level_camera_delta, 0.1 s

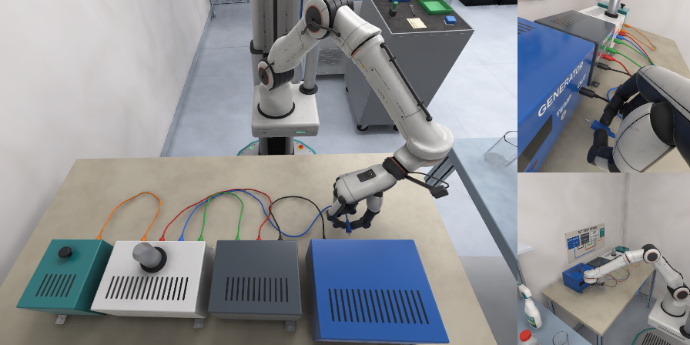R 207 667 279, -11 92 -36, -99 -11 3, 0, tips 28 52 154, 27 80 157, 9 64 89, -14 61 80, -32 59 72. Base. Camera 1564, -5 81 58, 100 6 0

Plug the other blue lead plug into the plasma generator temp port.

R500501500500500500501t503519490i502485491m500500500r500500501l500500500 B500500500
